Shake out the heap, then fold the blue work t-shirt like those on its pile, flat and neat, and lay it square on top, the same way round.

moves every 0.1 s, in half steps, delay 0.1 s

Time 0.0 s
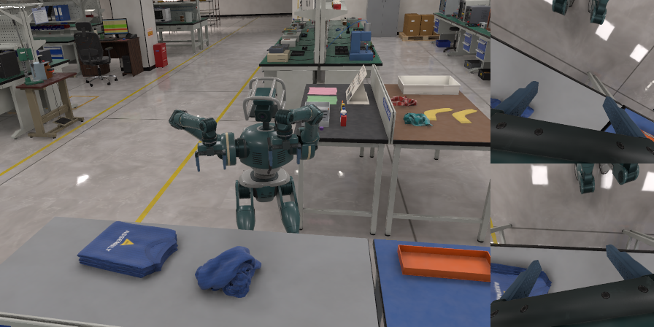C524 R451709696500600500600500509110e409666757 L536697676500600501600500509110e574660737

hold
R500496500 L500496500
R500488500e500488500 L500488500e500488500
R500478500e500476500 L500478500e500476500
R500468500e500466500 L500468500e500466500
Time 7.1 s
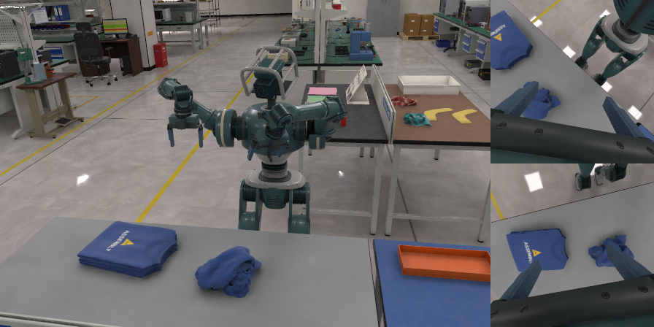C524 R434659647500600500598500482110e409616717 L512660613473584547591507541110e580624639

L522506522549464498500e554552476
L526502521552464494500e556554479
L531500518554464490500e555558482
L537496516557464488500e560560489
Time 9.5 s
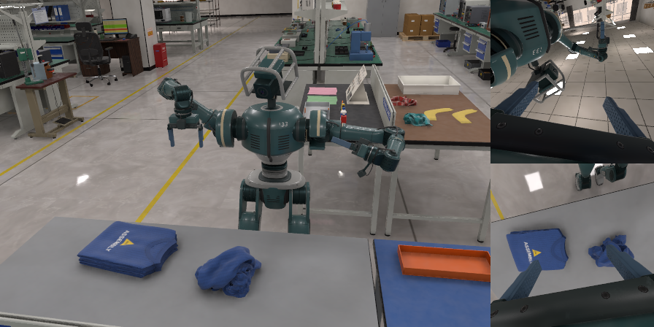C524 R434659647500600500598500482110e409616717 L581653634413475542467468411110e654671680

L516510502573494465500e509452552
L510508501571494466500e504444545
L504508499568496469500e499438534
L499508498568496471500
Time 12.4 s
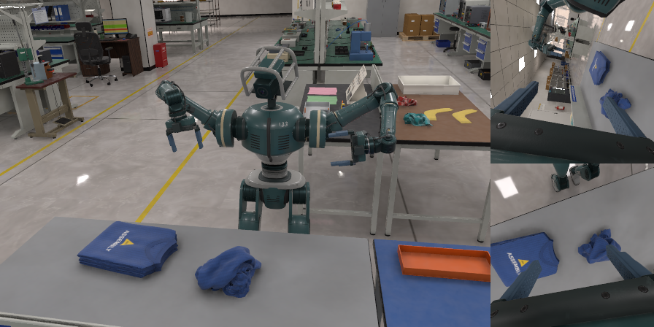C524 R435663645521597491593477470110e405620721 L576663634401512507512599498110e646628697

R512514478486530451500e471542529
R511510473486534447500e471548532
R509504467487538441500e471556529
R506500459489542433500e471564529
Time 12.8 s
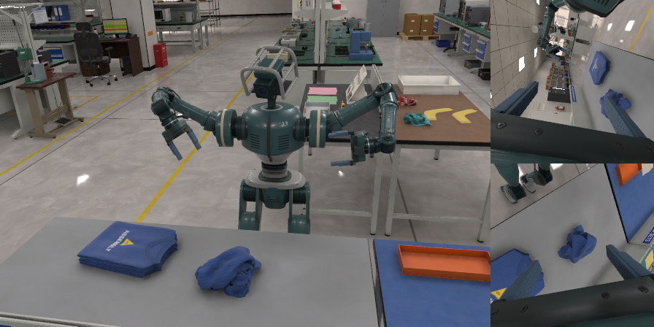C524 R437666640552581473568442455110e399629727 L576663634401512507512599498110e646627697

R500498454490544427500e472572526
R494496448495548424500e473578521
R486498444500550418500e476586514
R480506439505550415500e480590509
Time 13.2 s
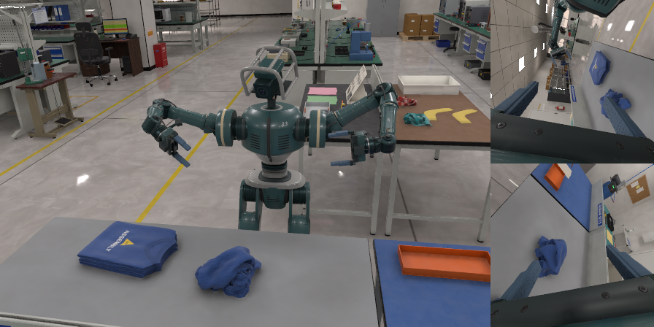C524 R437665629573542447508417445110e393644733 L576663634401512507512599498110e646627697

R473518434513550412500
R473534431521550409500
R478556428530548408500e494600480
R485578428540544408500e500598468
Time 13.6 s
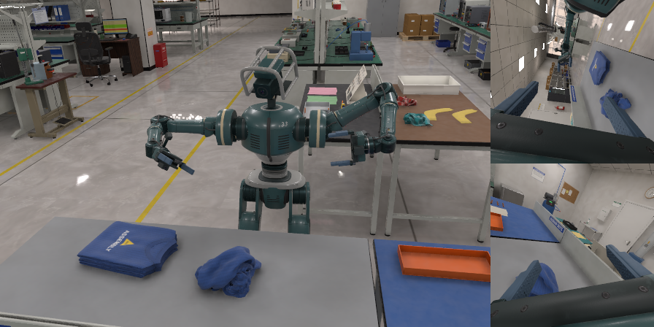C524 R432671615563503422436444447110e390664733 L576663634401512507512599498110e646627697

R498592429548540407500e506590459
R506606431559538405500
R511616434568536401500
R513616441573538398500
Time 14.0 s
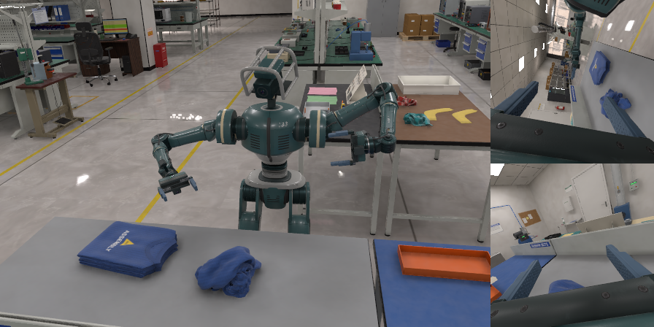C524 R433692599537502407410523464110e391685724 L576663634401512507512599498110e646627697

R511608449573540400500e517542440
R508598461570542407500e516524441
R504584473566544415500e514510445
R505570482561546423500e512500446
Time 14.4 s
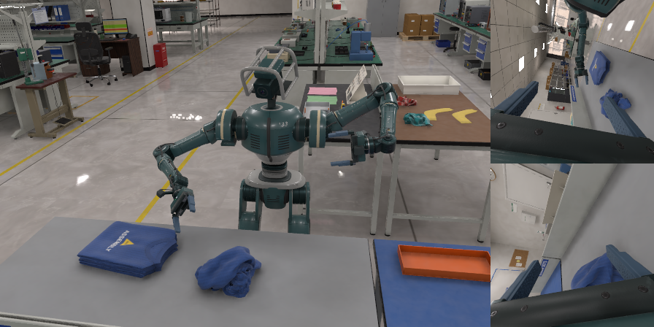C524 R436715589521533408450585519110e395694711 L576663634401512507512599498110e646627697

R506560491557546430500e513498451
R508552497554548437500e512496453
R511546502551548444500e512492453
R514538507549548450500e511486456
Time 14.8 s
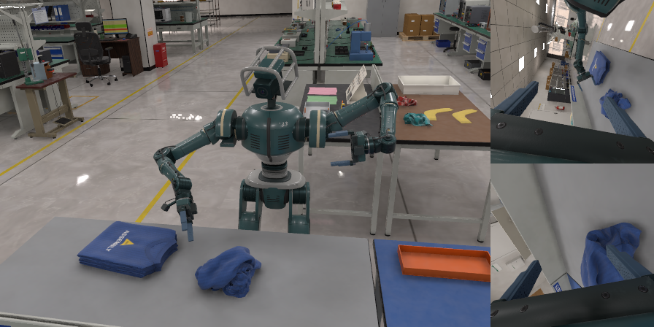C524 R438728587515561422510577563110e398694700 L576663634401512507512599498110e646627697

R516530513548548456500e512486461
R515524519544548461500e513486462
R516518520541544468500e511484466
R516512520538542474500e513484465
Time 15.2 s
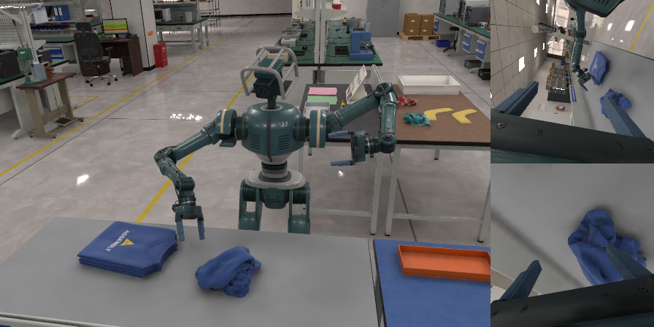C524 R441734590513581442555542572110e401691691 L576663634401512507512599498110e646627697

R515508522536540478500e512484468
R513504520532536483500e511484473
R511500519528530488500e510486476
R511498519525528490500e508486480
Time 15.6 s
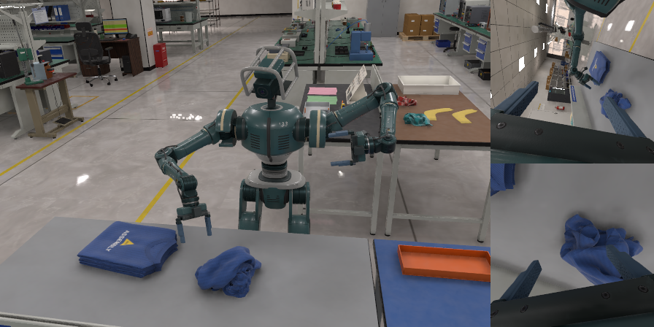C524 R444736594512591461579515559110e403688684 L576663634401512507512599498110e646627697

R510498518522524493500e508488483
R507496514518520495500e507490486
R504496509514516495500e505490489
R503498508508510497500e503494493
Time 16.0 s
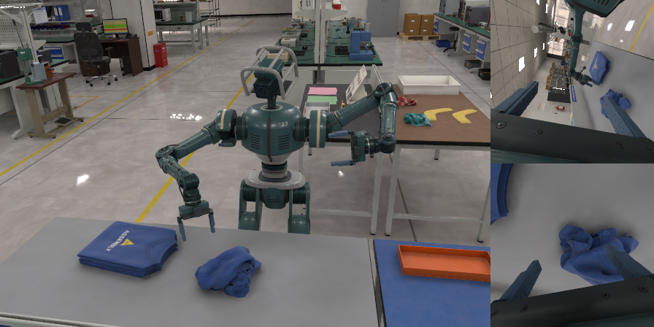C524 R446735598511596474589502546110e405685680 L576663634401512507512599498110e646627697

R502498506504506499500e501496497
hold
hold
hold
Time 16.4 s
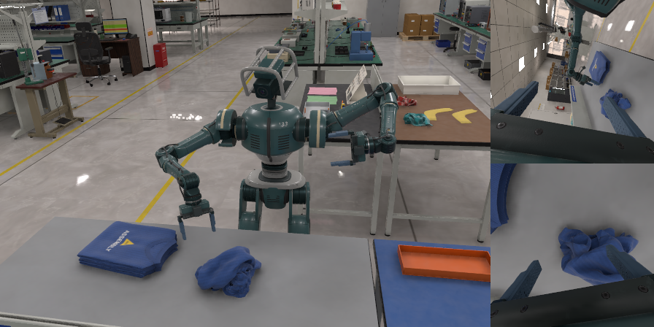C524 R446735599511596476591500542110e405684679 L576663634401512507512599498110e646628697

R501510497
R501522494502500499492
R502536492
R502546492500500500489
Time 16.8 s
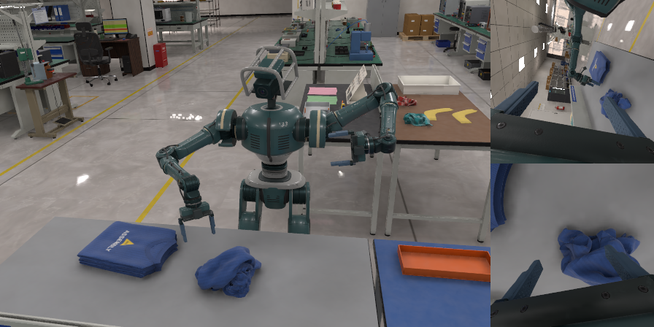C524 R446738598511597477591500542102e406685679 L576663634401512507512599498110e646627697

R502558489
R503566486500500500493
R502570484
R502568484500500500495
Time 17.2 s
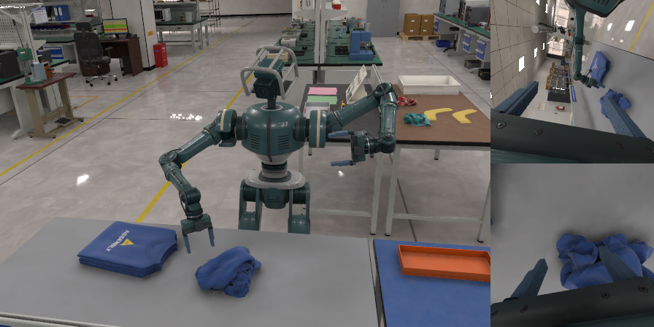C524 R447751595511597477591499542087e409690677 L576663634401512507512599498110e646627697

R501560487
R502550492
R500536493e512508492
R498526494
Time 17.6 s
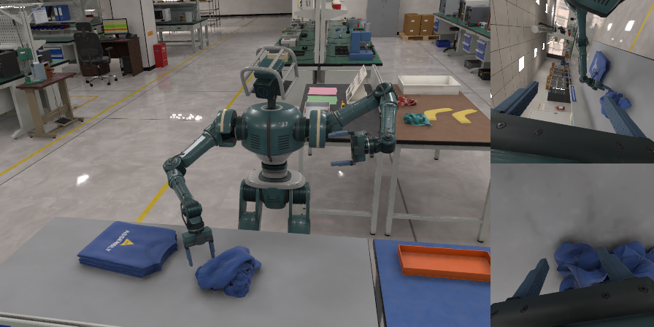C524 R447764593511597477591499542082e413696675 L576663634401512507512599498110e646627697

R501512494
R503504501500500500497
hold
R498500501
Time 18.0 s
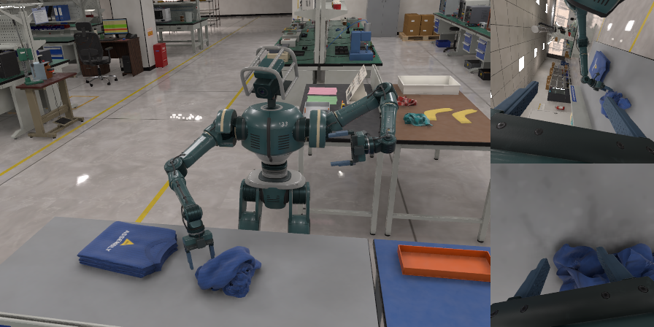C524 R448766592511597477591499542079e415697674 L576663634401512507512599498110e646627697

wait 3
R500502500
R500506500
R500510500
R499512498
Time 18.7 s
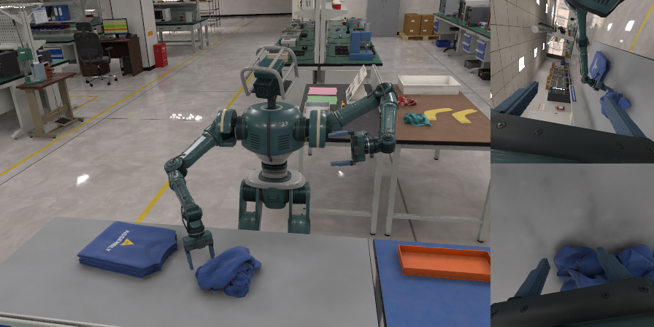C524 R447767592511597477591499542079e415697674 L576663634401512507512599498110e646627697

R501512497
R502512499
R500512500498500501500
R500512500
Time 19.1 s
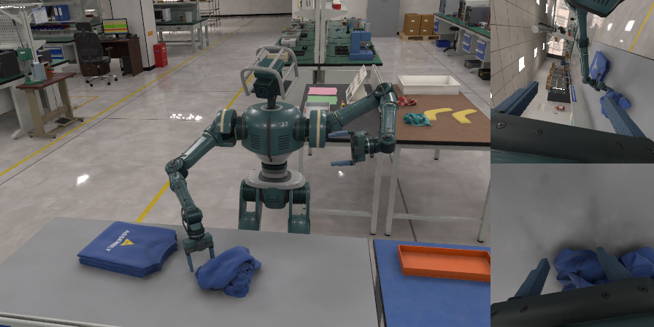C524 R447769592511597477591499542079e416698674 L576663634401512507512599498110e646627697

R500510500
R502510499
R501510497
R499512498
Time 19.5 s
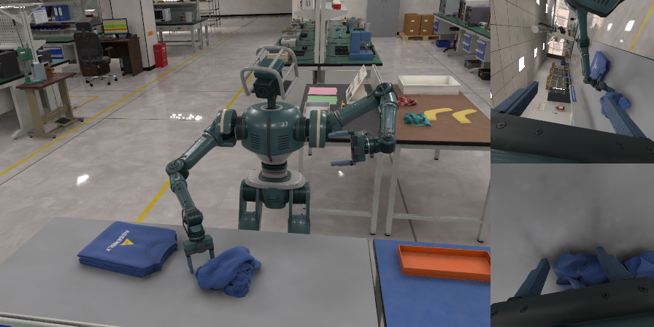C524 R447772592511597477591500542079e416699674 L576663634401512507512599498110e646627697

R500500500
hold
hold
hold
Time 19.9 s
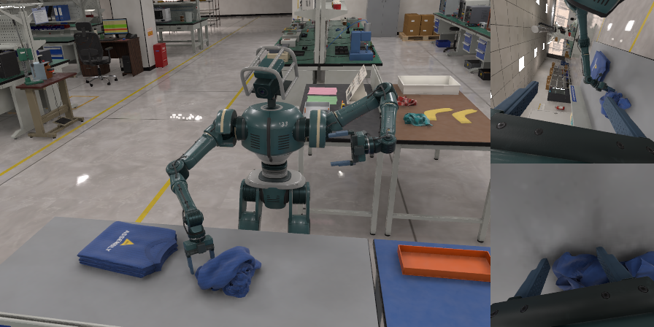C524 R448772592510597477591500542079e416699674 L576663634401512507512599498110e646627697

hold
hold
R500500500500500500487
hold
hold
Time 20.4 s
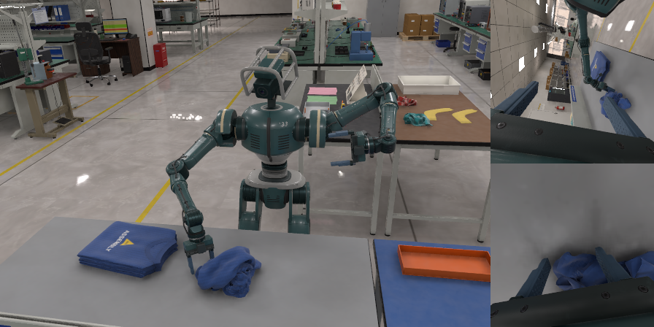C524 R447772592511597477591500542072e416699674 L576663634401512507512599498110e646627697

hold
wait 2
R500500500500500500490
R500500500500500500490
R500500500500500500490
